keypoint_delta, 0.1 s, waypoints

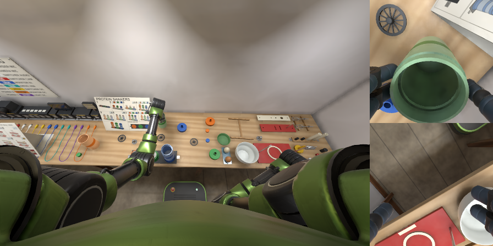R 519 755 90, 0 100 0, -88 0 48, 88, tips 0 -53 145, 12 52 147, -12 52 147. L -195 807 531, 0 100 1, -47 0 88, 70, tips 0 43 145, 12 -44 147, -12 -44 147. Base. Camera 968, 0 86 50, 100 0 0

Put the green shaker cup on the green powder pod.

R500500499506500499497501502t500500500i500501500m500500500 L507469422490500476511501527t500483498i500515498m500515498 B500500500
